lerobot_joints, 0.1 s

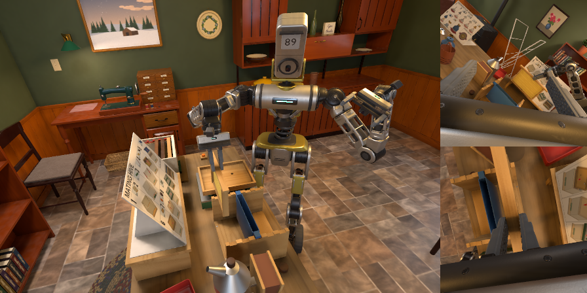R joints 81 35 -53 78 -109 95 6, 593 -201 332, 36 20 -91, 49 -87 1, 19. L joints 31 36 30 139 -102 85 28, 395 254 488, 83 -56 -7, -49 -78 39, 110. Torso joints 468. Base. Camera 1245 25 826, -82 -26 -51, -28 96 -5
{"right_j1.pos": 81.1, "right_j2.pos": 34.7, "right_j3.pos": -52.8, "right_j4.pos": 77.9, "right_j5.pos": -109.0, "right_j6.pos": 95.1, "right_j7.pos": 6.3, "right_grip.pos": 17, "left_j1.pos": 30.7, "left_j2.pos": 35.5, "left_j3.pos": 30.4, "left_j4.pos": 138.5, "left_j5.pos": -101.7, "left_j6.pos": 84.8, "left_j7.pos": 28.2, "left_grip.pos": 100, "t1.pos": 467.8, "forward.pos": 0.0, "left.pos": 0.0, "turn_left.pos": 0.0}

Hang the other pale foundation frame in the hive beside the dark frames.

{"right_j1.pos": 78.5, "right_j2.pos": 42.6, "right_j3.pos": -47.9, "right_j4.pos": 88.8, "right_j5.pos": -105.4, "right_j6.pos": 99.8, "right_j7.pos": 8.6, "right_grip.pos": 0, "left_j1.pos": 30.5, "left_j2.pos": 35.5, "left_j3.pos": 30.4, "left_j4.pos": 138.6, "left_j5.pos": -101.7, "left_j6.pos": 84.8, "left_j7.pos": 28.2, "left_grip.pos": 100, "t1.pos": 468.5, "forward.pos": 0.0, "left.pos": 0.0, "turn_left.pos": 0.0}
